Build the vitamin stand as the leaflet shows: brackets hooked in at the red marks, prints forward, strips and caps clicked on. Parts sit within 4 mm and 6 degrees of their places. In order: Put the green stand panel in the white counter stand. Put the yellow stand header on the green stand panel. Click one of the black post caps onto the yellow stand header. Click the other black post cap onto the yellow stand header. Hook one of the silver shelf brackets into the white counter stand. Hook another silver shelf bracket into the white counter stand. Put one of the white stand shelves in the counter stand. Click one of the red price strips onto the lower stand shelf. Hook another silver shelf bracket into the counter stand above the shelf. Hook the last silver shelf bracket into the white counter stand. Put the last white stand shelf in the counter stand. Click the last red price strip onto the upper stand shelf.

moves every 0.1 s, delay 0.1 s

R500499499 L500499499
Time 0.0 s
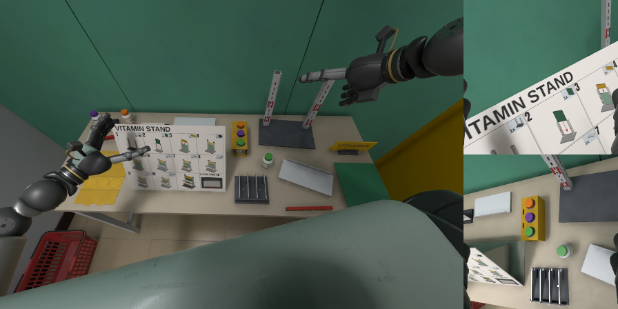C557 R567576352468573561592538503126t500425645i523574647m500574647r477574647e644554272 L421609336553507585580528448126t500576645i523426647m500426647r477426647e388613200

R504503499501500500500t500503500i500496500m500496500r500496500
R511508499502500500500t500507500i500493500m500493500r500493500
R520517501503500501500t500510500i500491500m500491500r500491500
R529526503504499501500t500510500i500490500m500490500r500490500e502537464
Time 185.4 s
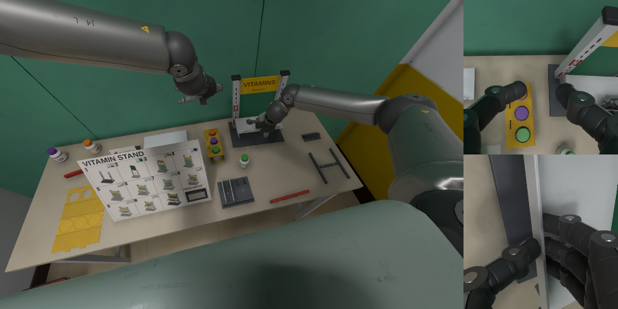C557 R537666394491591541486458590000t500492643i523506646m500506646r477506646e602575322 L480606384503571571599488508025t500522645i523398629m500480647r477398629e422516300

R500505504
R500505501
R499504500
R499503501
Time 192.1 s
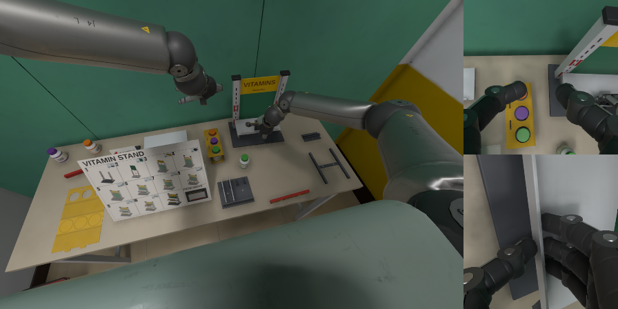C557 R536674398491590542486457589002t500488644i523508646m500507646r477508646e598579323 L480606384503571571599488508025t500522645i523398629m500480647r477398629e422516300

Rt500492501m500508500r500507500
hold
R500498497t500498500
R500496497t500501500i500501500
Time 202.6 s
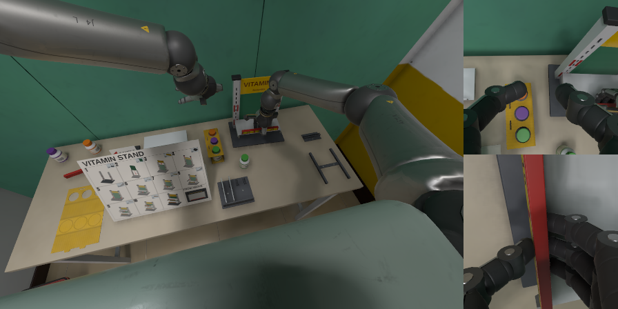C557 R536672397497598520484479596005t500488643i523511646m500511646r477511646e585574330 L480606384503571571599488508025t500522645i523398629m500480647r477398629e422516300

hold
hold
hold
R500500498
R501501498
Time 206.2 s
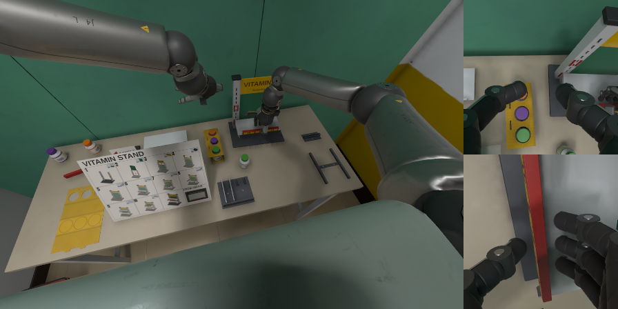C557 R536665395495598521487479597025t500478645i523520647m500521647r477520646e588573329 L480606384503571571599488508025t500522645i523398629m500480647r477398629e422516300

R496489458501511511500e539498481
R495492451501512513500e540504476
R494494449501512513500e538506473
R492495450502512513500
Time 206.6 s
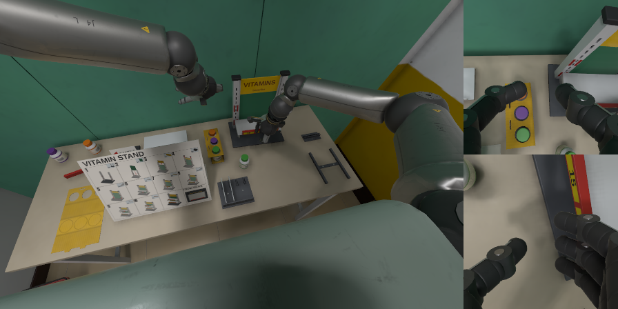C557 R534661377483596524505477597025t500478645i523520647m500521647r477520646e605572321 L480606384503571571599488508025t500522645i523398629m500480647r477398629e422516300

R490497451502512513500
R488499452502512512500
R487501454503512512500
R485503459503512512500
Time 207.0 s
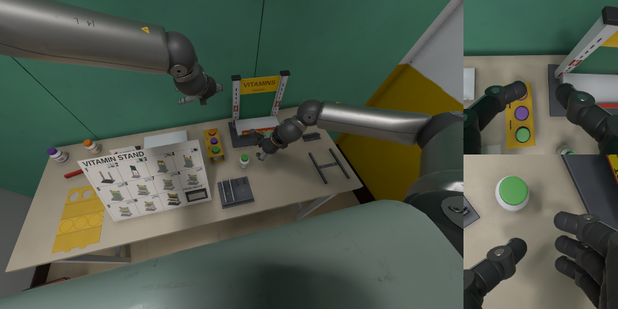C557 R530660357471590531528477593025t500478645i523520647m500521647r477520646e619575309 L480606384503571571599488508025t500522645i523398629m500480647r477398629e422516300

R483506461503513511500
R481507465502514510500
R480508471501514509500e498515494
R479509475501515508500e493518498
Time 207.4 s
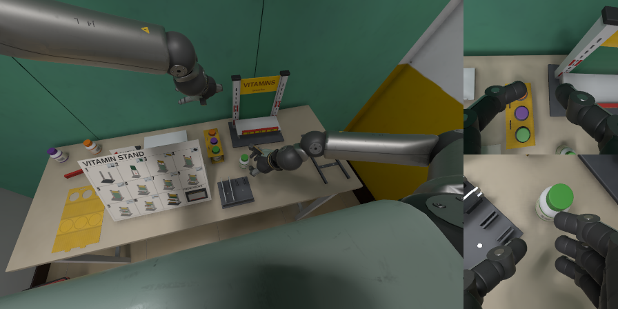C557 R523663341464584541550481584025t500478645i523520647m500521647r477520646e624580301 L480606384503571571599488508025t500522645i523398629m500480647r477398629e421516301

R479509479501516507500
R479509481500516506500
R480508485500516505500
R480508487500516504500e481532496
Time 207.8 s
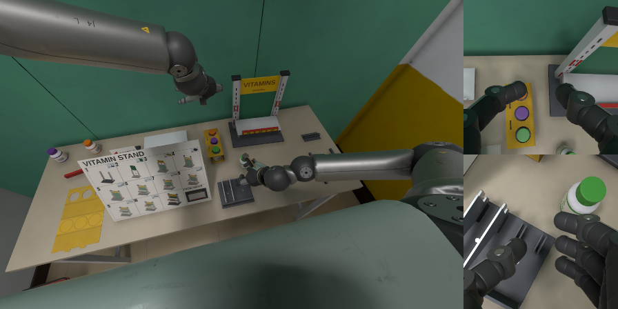C557 R514667333466580549571487569025t500478645i523520647m500521647r477520646e620589300 L480606384503571571599488508025t500522645i523398629m500480647r477398629e422516301

R481507489500516504500e479533494
R480507490500517503500e473530500
R481506493500517502500e466522512
R481506494500518502500e459515521
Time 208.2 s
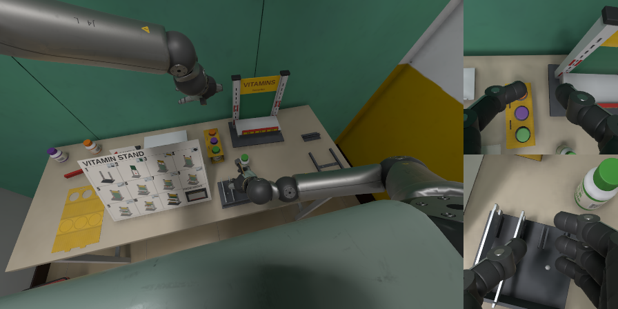C557 R506670329476580555587493549025t500478645i523520647m500521647r477520646e610602299 L480606384503571571599488508025t500522645i523398629m500480647r477398629e422516301

R482505495500518501500e454511525
R485504496500515500500
R489502497500511500500
R493500497500507500500
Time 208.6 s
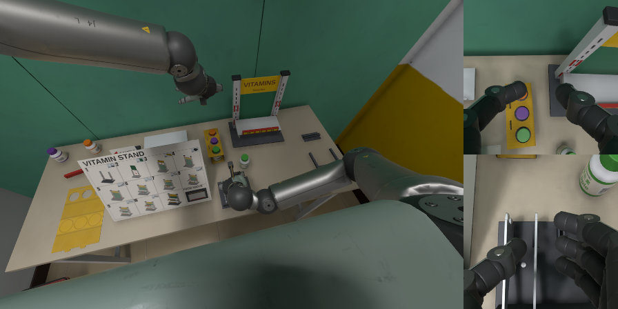C557 R500673327488580559596494527025t500478645i523520647m500521647r477520646e593607308 L480606384503571571599488508025t500522645i523398629m500480647r477398629e422516300

hold
hold
hold
hold
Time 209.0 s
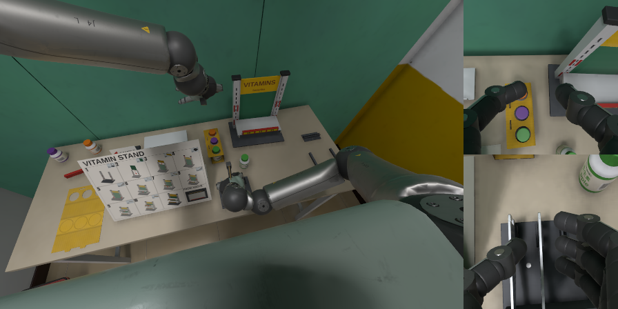C557 R498673327491580559597494523025t500478645i523520647m500521647r477520646e588608310 L480606384503571571599488508025t500522645i523398629m500480647r477398629e422516301

R500504499501500501500t500503500i500496500m500496500r500498500
R501509499501501503500t500504500i500495500m500495500r500496500
R502513500501501503500t500504500i500495500m500495500e498505496
R503519499501500502500t500501500i500499500m500499500r500499500e498511491
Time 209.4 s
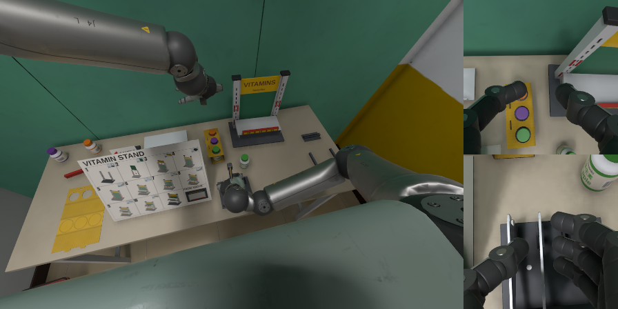C557 R499675327489579560597497522019t500481645i523517647m500517647r477518646e588607311 L480606384503571571599488508025t500522645i523398629m500480647r477398629e422516300

R501521498t500507498i500496499m500496499r500497500e499514486
R500520498t500501500i500499500m500499500r500500501
R500515498t500502500i500498500m500498500r500499500
R500510497t500509497i500495498m500494498r500495498
